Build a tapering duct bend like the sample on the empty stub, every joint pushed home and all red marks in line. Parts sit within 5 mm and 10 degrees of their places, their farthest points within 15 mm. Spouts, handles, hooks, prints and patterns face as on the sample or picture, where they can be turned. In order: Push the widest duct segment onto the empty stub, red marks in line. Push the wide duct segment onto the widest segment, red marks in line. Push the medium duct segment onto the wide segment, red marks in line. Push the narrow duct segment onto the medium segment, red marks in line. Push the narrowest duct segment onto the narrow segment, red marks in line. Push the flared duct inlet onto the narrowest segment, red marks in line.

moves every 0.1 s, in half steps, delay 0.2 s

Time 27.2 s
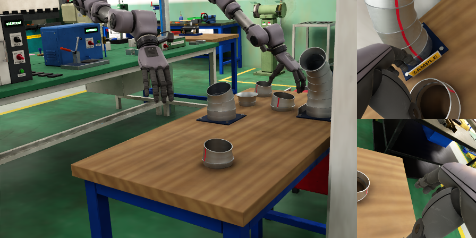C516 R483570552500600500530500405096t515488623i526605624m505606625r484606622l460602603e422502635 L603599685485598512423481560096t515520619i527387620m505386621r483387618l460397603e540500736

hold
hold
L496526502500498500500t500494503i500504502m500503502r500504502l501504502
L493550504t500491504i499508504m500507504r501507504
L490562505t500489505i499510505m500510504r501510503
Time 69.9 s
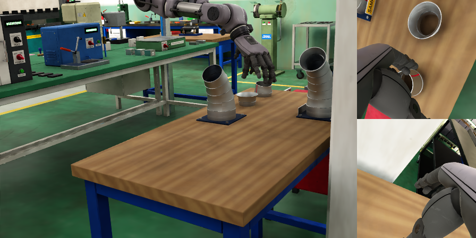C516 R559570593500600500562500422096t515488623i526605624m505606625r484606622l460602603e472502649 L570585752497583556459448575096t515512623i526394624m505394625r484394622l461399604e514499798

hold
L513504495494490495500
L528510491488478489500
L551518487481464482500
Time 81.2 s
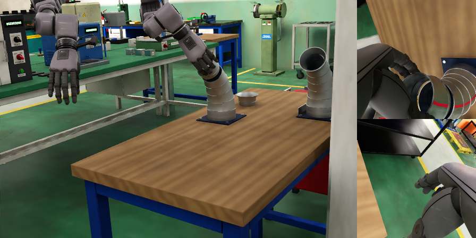C516 R417570563500600500506500400096t515488623i526605624m505606625r484606622l460602603e378502658 L518565642548558566468442575067t516494625i524414625m505411626r486416622l465419610e471520706

L503496500
hold
hold
L501498499501500499500
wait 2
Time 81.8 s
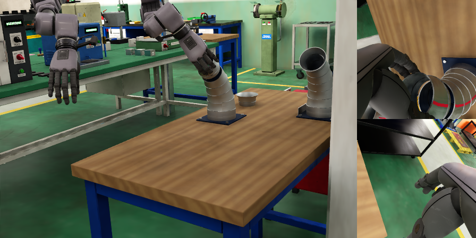C516 R417570563500600500506500400096t515488623i526605624m505606625r484606622l460602603e378502658 L518564643548558566468442575067t516494625i524414625m505411626r486416622l465419610e471520706

L501502501504502496500
L503506503504504493500
L504510507
L509512511503502497500
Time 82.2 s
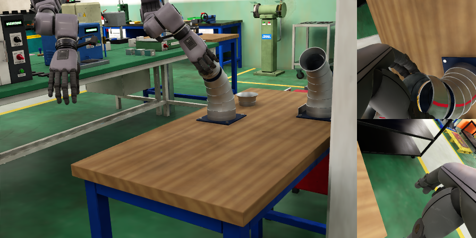C516 R417570563500600500506500400096t515488623i526605624m505606625r484606622l460602603e378502658 L519565643550556566467441574067t516494625i524414625m505411626r486416622l465419610e471520706

L512516514
L512518514
L512518517
L516522524
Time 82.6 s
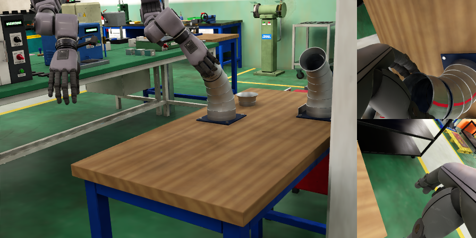C516 R417570563500600500506500400096t515488623i526605624m505606625r484606622l460602603e378502658 L520568645552554566467441574067t516495625i524415625m505411626r486417621l465419610e471520708

L518524531
L518524533
L516520529t500464495i499518498m500510499
Lt501465495
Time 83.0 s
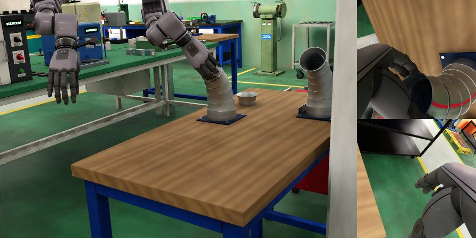C516 R416570562500600500506500400096t515488623i526605624m505606625r484606622l460602603e378502658 L522571647552555566467442574066t516495625i524416625m505412625r486417621l465419610e473520711

L512512522
hold
L512512522t501473498i499513499m500507499r500503500
L510510518503500500500t500491500i500504500m500503500r500501500
L507508513t500501500i500499500m500499500r500499500
L505504510l500499500
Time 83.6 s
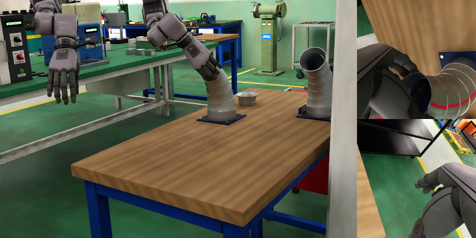C516 R416570562500600500506500400096t515488623i526605624m505606625r484606622l460602603e378502658 L522571647552555565467442575067t516496625i524416625m505412625r486418621l465419610e473520711

L503500503500500500500r500499500l500498500
L499498499t499500500i500501500m500500501r500499500
L497494494t500502500i500499500m500498500r500497500l499497500
L488484483t499506500i501493500m500494500r499492500l499493499
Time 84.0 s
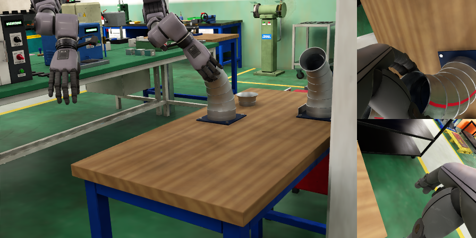C516 R417570563500600500506500400096t515488623i526605624m505606625r484606622l460602603e378502658 L523572648552555565468442575072t516499624i524413625m505410625r486416621l465418610e473520711

L478474471499500499500t500509500i501486500m500491500r499488500l497488497
L475462463493498499500t500509499i501487500m500490500r499489500l497488496
L483450465486492498500t500509498i501490500m500490500r499490500l498489495
L511440483473484494500t500509496i501492498m500490498r499487499
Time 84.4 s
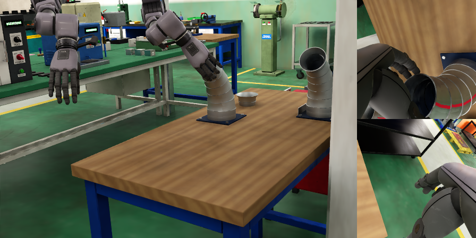C516 R417570563500600500506500400096t515488623i526605624m505606625r484606622l460602603e378502658 L520568644553555565467443575090t515507624i525402625m505402625r485406621l462407607e470520707

L538438509462474491500t500510495i501491496m500490496r499486497l498491494
L569450540453466489500t500510494i501491495m500491495r499488495
L587464562449458487500t500505497
L592488581451456487500
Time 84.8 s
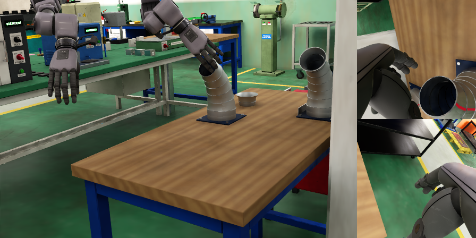C516 R417570563500600500506500400096t515488623i526605624m505606625r484606622l460602603e378502658 L523556642547566558454462580096t515518620i526390622m505389622r483389619l460398603e478519713

L591506591456454489500m500499500l499497498
L585524594459454491500
L579534594460454493500
L572544595460454493500l499496497
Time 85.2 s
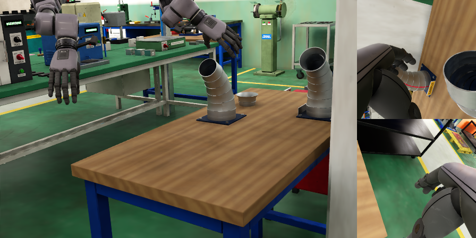C516 R417570563500600500506500400096t515488623i526605624m505606625r484606622l460602603e378502658 L541555658537580547429492570096t515521618i527385619m505385620r483385616l460396602e500509735

L567552596460454496500
L558560593463454498500
L555566593463452501500l499496497
L550574593465448503500
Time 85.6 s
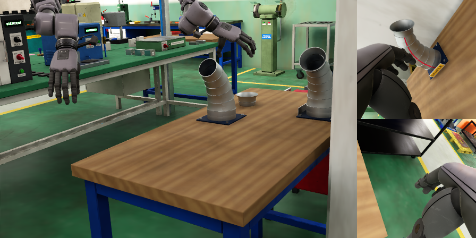C516 R417570563500600500506500400096t515488623i526605624m505606625r484606622l460602603e378502658 L555565677527590534410511543096t515521618i527385619m505385620r483385616l459394601e512495749

L545576589466448504500
L540582589468446505500l499497497
L532584585469446507500
L525586576472446507500
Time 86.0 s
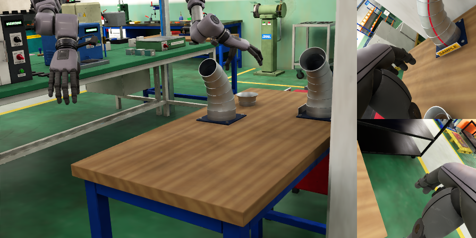C516 R417570563500600500506500400096t515488623i526605624m505606625r484606622l460602603e378502658 L564581695516597518401515505096t515521618i527385619m505385620r483385616l459393600e512492753

L518582566476448508500
L510564548485458508500
L505544530490472505500
L500522511496486502500
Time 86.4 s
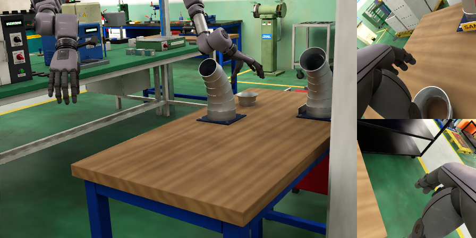C516 R417570563500600500506500400096t515488623i526605624m505606625r484606622l460602603e378502658 L569598710506600504406507467096t515521618i527385619m505385620r483385616l459393600e508497749

L499508504
hold
hold
hold
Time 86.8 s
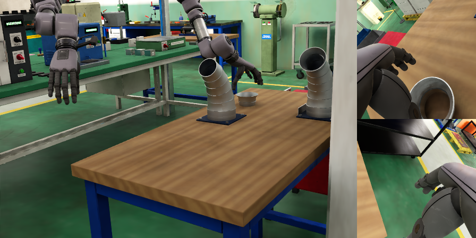C516 R417570563500600500506500400096t515488623i526605624m505606625r484606622l460602603e378502658 L569602712504600502409505458096t515521618i527385619m505385620r483385616l459393600e507499748

hold
hold
L499502499
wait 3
L501524501t500498501i500502501m500502501r500502501l501506504
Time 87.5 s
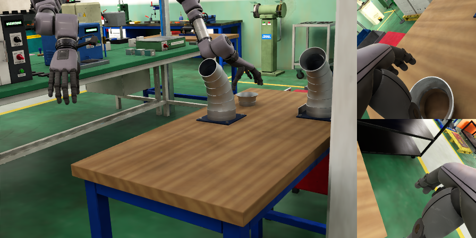C516 R417570563500600500506500400096t515488623i526605624m505606625r484606622l460602603e378502658 L569602712504600502409505458096t515521618i527385619m505385620r483385616l459393600e507499748

L503548503t500495503i499506503m500505503r501505503
L500560503t500492505i499505503m500505503r501508505
L500550503503500500500t500496503i500504503m500505503r500504503
L499530501t500495502i500504502m500505502r500505502
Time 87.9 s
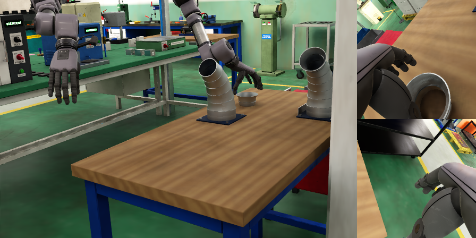C516 R417570563500600500506500400096t515488623i526605624m505606625r484606622l460602603e378502658 L569610712504600502409504458096t515517621i526390622m505389623r483389619l460398603e503505741

L500512500t500497501m500501500r500504501
Lt500491503i500504501m500502500
Lt500499500i500499500m500501501
Lt500499500i500499500m500499500r500501500l500501501
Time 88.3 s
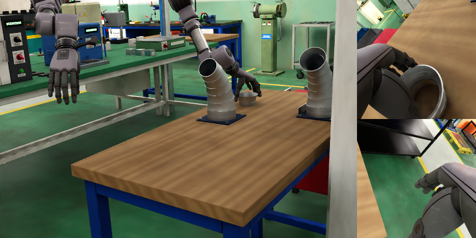C516 R417570563500600500506500400096t515488623i526605624m505606625r484606622l460602603e378502658 L569614713504600503409505458096t515512623i526394624m505392624r484394621l460398603e501508736

Lt500502499i500502501m500502501r500500501l500501500
Lt501492501i499506501m500507500r500499500
Lt502486501i499506501m500514501l500499500
Lt502487501i499506501m500514501
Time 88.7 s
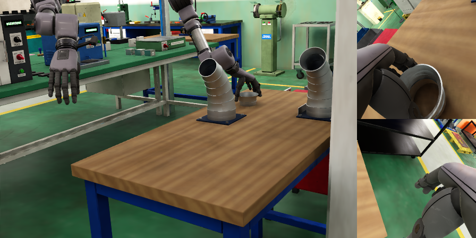C516 R417570563500600500506500400096t515488623i526605624m505606625r484606622l460602603e378502658 L569614713504600503409505458096t515508624i526396625m505396625r484395622l461400604e501508736

Lt502483499i499511502m500514500
Lt502482499i499514502m500514499r500501500
Lt501481499m500514499
Lt501483500
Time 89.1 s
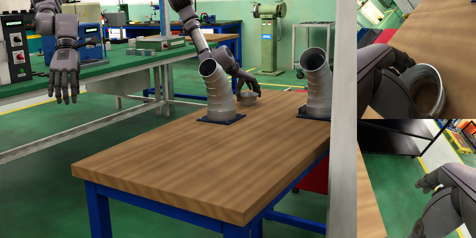C516 R417570563500600500506500400096t515488623i526605624m505606625r484606622l460602603e378502658 L569614713504600503409505458081t519497624i526397624m505404625r484395622l460399604e501508736

Lt500485501
Lt499486502
hold
hold
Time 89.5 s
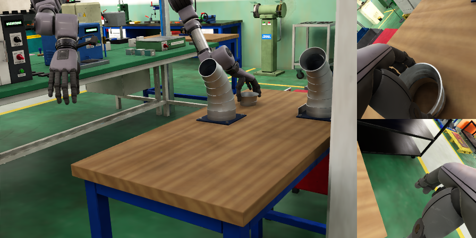C516 R417570563500600500506500400096t515488623i526605624m505606625r484606622l460602603e378502658 L569614713504600503409505458082t519499624i526398624m505405625r484395622l460399604e501508736

hold
hold
L500492500
L500484500
L501476499
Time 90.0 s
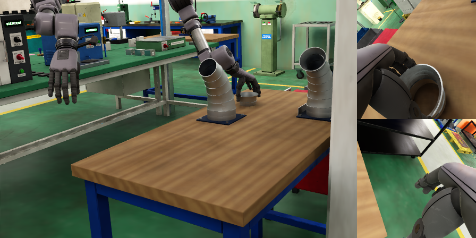C516 R417570563500600500506500400096t515488623i526605624m505606625r484606622l460602603e378502658 L569614713504600503409505458083t518502625i525401625m505407625r484395622l460399604e502507737

L501468496
L498448484503508497500
L496426472508516494500
L493404455515526492500
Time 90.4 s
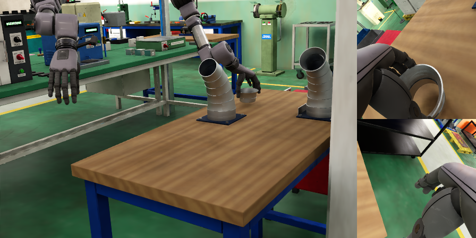C516 R417570563500600500506500400096t515488623i526605624m505606625r484606622l460602603e378502658 L569608712505600503409505458083t518502625i525401625m505407625r484395622l460399604e503505741

L490396441518530492500
L482390428521532492500
L479398423522532494500
L475400416525534494500
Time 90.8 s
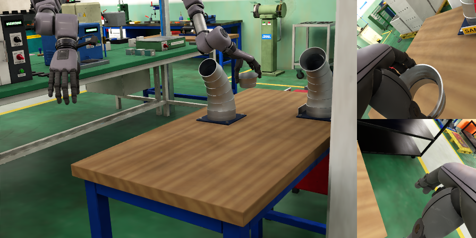C516 R417570563500600500506500400096t515488623i526605624m505606625r484606622l460602603e378502658 L568589703511599512404514476083t518502625i525401625m505407625r484395622l460399604e509496750

L470404412527534495500
L465412409528534496500
L460416405530534498500
L456424407531534499500
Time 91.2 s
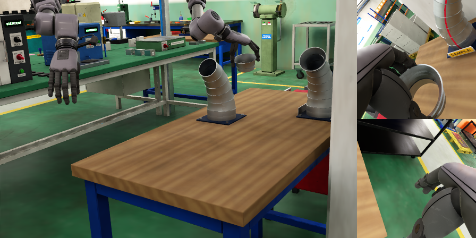C516 R417570563500600500506500400096t515488623i526605624m505606625r484606622l460602603e378502658 L561566683521594528402520507083t518502625i525401625m505407625r484395622l460399604e514494747

L450426401534536499500
L443434400535538500500
L437446400535536503500
L430454399536538506500
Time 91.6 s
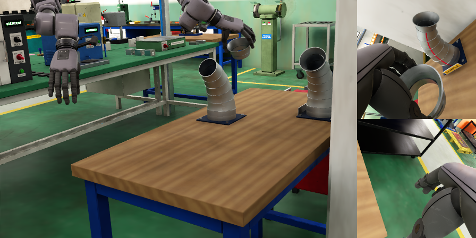C516 R417570563500600500506500400096t515488623i526605624m505606625r484606622l460602603e378502658 L552551664530586542408516535083t518502625i525401625m505407625r484395622l460399604e506506734

L425464399536538509500
L416480405536540509500
L409498409537540510500
L403524425539540514500
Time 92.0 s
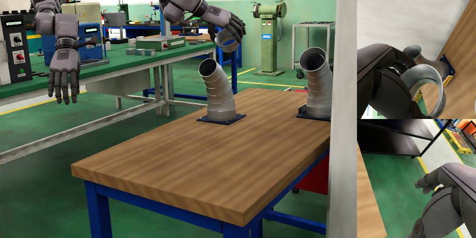C516 R417570563500600500506500400096t515488623i526605624m505606625r484606622l460602603e378502658 L537543644539575553420499560083t518502625i525401625m505407625r484395622l460399604e487517712

L408546443540540516500
L424568478539536514500
L446580505534530513500
L475570523524518509500
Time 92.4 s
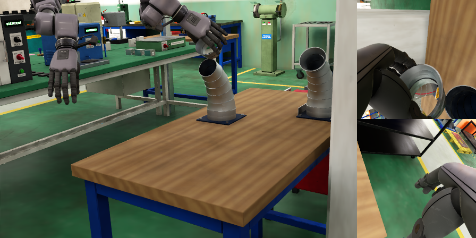C516 R417570563500600500506500400096t515488623i526605624m505606625r484606622l460602603e378502658 L519551632548564560440473576083t518502625i525401625m505407625r484395622l460399604e467519700

L498550528513508507500
L506524520
L505510510501502501500
L500500500
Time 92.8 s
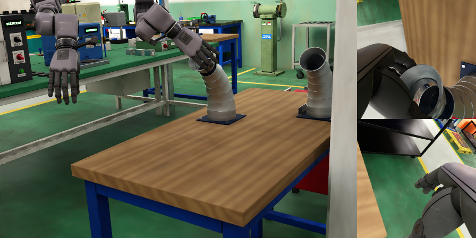C516 R417570563500600500506500400096t515488623i526605624m505606625r484606622l460602603e378502658 L516561637550559564448461576083t518502625i525401625m505407625r484395622l460399604e465520703

hold
hold
L500500503499498501500
L500502508
L503506511499498501500
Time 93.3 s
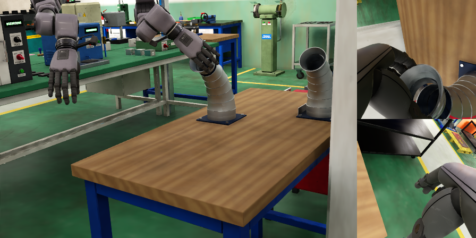C516 R417570563500600500506500400096t515488623i526605624m505606625r484606622l460602603e378502658 L516561637550559563449461577083t518502625i525401625m505407625r484395622l460399604e465520703

L506508511
L509508508
L507508510
L506510511
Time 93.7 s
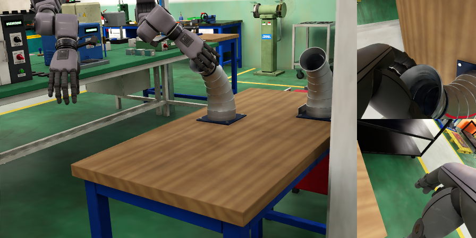C516 R417570563500600500506500400096t515488623i526605624m505606625r484606622l460602603e378502658 L517563639549560564449461576083t518502625i525401625m505407625r484395622l460399604e466520705

L507510513
L510510515
L512512517503500500500
hold
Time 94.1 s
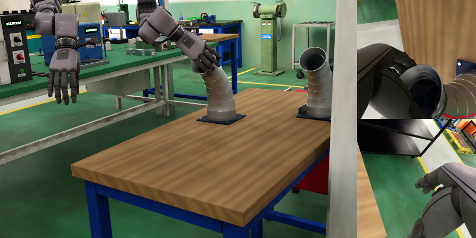C516 R417570563500600500506500400096t515488623i526605624m505606625r484606622l460602603e378502658 L518564641549560563449461577083t518502625i525401625m505408625r484395622l460399604e467520707

hold
hold
L507506513t497487501m500504500r500504500
L506504511t498473500i499517502m500507500r501507500l501503502
L505504510500498500500t499461498i498523502m500511500r501509500l501506503
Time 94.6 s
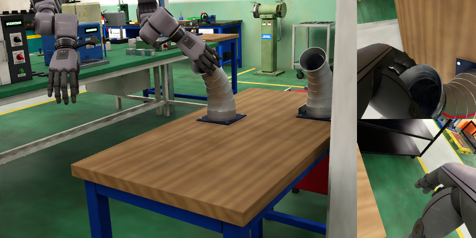C516 R416570563500600500506500400096t515488623i526605624m505606625r484606622l460602603e378502658 L518565641549560563449461576083t518503624i525401625m505408625r484396622l460399604e468520707

L503502508m500512499r501510500l502508504
L503500506t501465498i498523502m500513499r501510500l502508503
L503500506501500501500m500514499l501507502
L505502510
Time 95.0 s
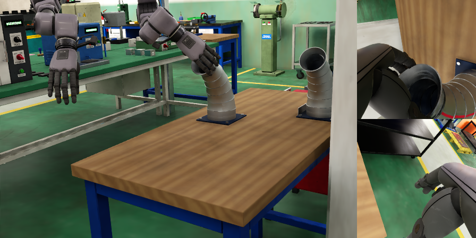C516 R417570563500600500506500400096t515488623i526605624m505606625r484606622l460602603e378502658 L518564641548561563448461576080t517499624i525401624m505407625r485409622l462408608e467520707

L506504514
L510506518i498525502r500504500
L513510521
L516514526
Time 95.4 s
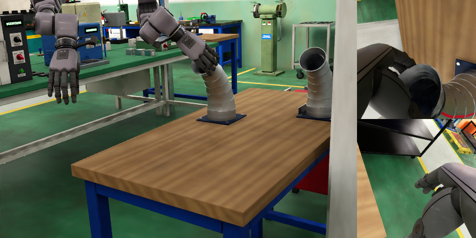C516 R417570562500600500506500400096t515488623i526605624m505606625r484606622l460602603e378502658 L518564641548561563449462577079t517498624i525401624m505407625r485410621l463412609e468520708

L519516532t500466498i498523502m500512499r500505500
L521520536
L521520536
L517520532
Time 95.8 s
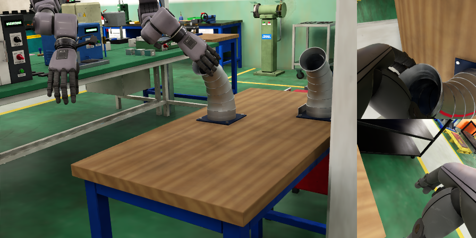C516 R416570562500600500506500400096t515488623i526605624m505606625r484606622l460602603e378502658 L520566643548562562449462577079t518498624i525401624m505407625r486412621l463412609e469520710

L514522529
L514522526
hold
hold
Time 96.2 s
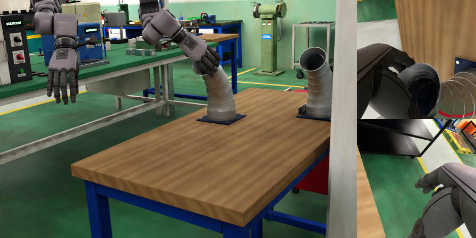C516 R416569562500600500506500400096t515488623i526605624m505606625r484606622l460602603e378502658 L520567644548562562449462577079t517499624i525401624m505408624r486412621l463412609e469520711

hold
L512516525t500482501i499512502m500506500r500501500
L511512521503498500500t501500500i500500501m500501500r500501500
L509510517t501500500i500500501m500499500r500499500l500499500
L506506511t500500501i500502500
L503502506500500500500t499500500i500504501m500499500r500499500l500498500
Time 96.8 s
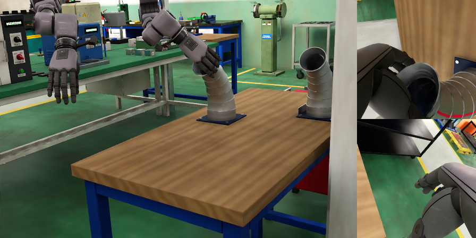C516 R417570563500600500506500400096t515488623i526605624m505606625r484606622l460602603e378502658 L520567644548562563448462577084t517501624i526396623m505407624r486412621l463412609e470520711

L500500503t499499500r500498500
L500500500t499502500i500500501m500495500r499494500l499496499
L499498499t498507500i500502502m500491500r499487500l498492497
L500498497t498509499i500499501m500489501r499486500
